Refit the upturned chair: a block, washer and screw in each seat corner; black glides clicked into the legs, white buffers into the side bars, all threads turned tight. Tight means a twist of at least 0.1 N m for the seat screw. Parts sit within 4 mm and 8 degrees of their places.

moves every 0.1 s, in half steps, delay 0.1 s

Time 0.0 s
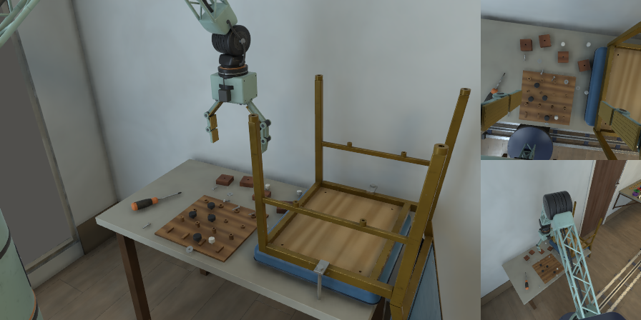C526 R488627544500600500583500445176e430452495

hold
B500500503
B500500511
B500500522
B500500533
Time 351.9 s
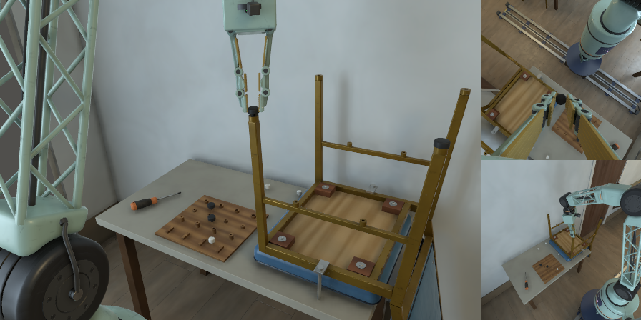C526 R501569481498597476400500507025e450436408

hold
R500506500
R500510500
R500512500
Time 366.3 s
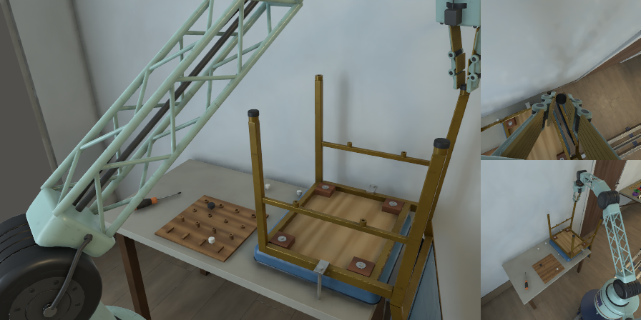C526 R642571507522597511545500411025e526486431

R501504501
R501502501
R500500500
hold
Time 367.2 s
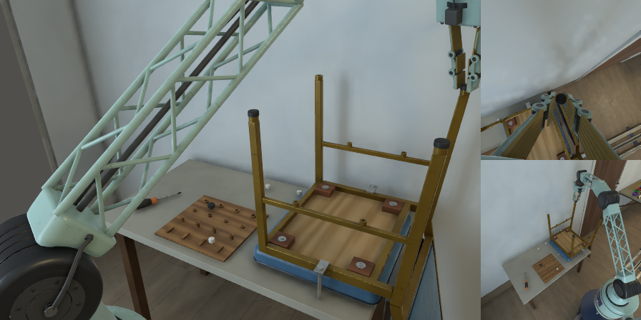C526 R642571507522597512545501411030e526486430

hold
hold
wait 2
R500484500
R497466503
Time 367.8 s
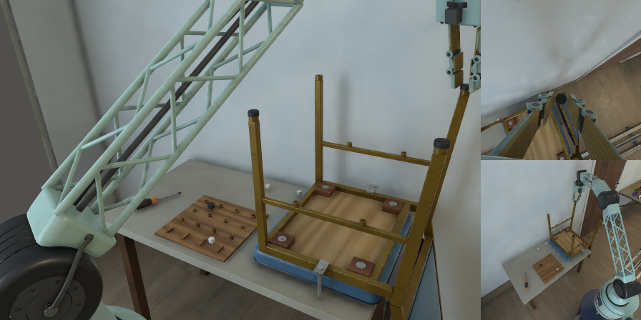C526 R641571507522597511545500411038e526486430

R480464505500498503500
R460476510498494504500
R430498518500490506500
R404520526500484508500
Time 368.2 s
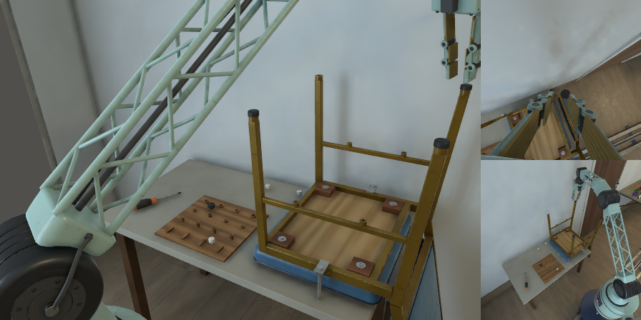C526 R636564509520597512547501412038e524484430

R396542528497476506500
R394552527494470505500
R393556528493464504500
R397560527494462503500
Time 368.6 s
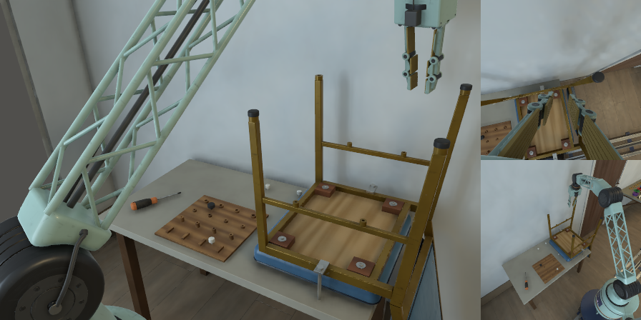C526 R613574515515598513563500423038e511473430

R397562527494462503500
R400560527493462501500
R401562529491462502500
R400564527491460502500
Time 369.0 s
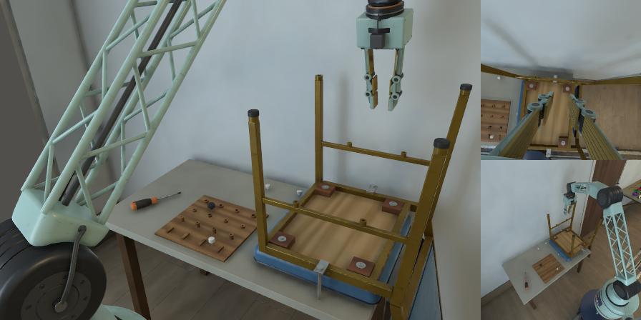C526 R590588521512599511583496444038e501467433

R401564526493460501500
R401564526493460501500
R401566526494460503500
R401568526494460503500
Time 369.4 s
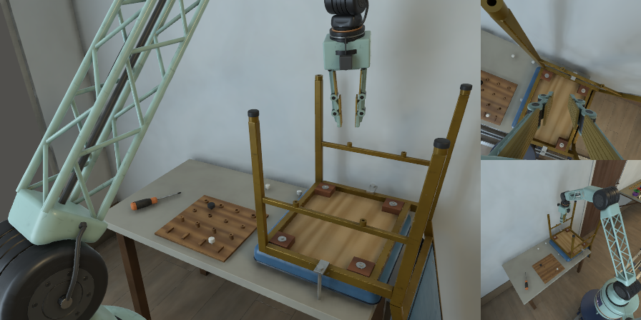C526 R569602527510599509596493472038e492465438

R401566526494458503500
R401566529494458503500
R403566527494460503500
R401566526496460501500
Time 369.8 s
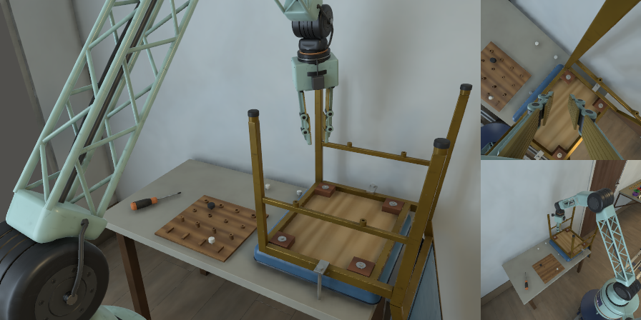C526 R547617533507599507600492504038e485467446

R401566526496458501500
R401566526494460503500
R403568527494460503500
R403568527497460503500
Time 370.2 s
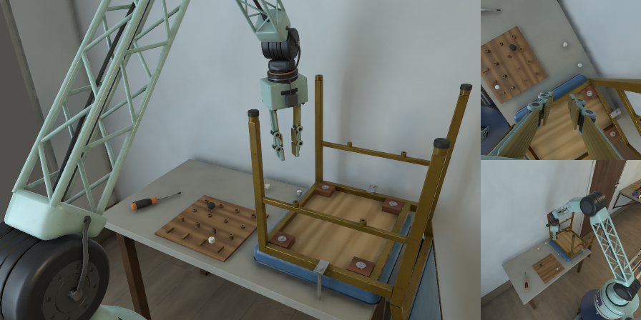C526 R525632538506600504593493535038e477470455

R403564527497460503500
R403568527497460503500
R403566527498460504500
R404566526498462504500
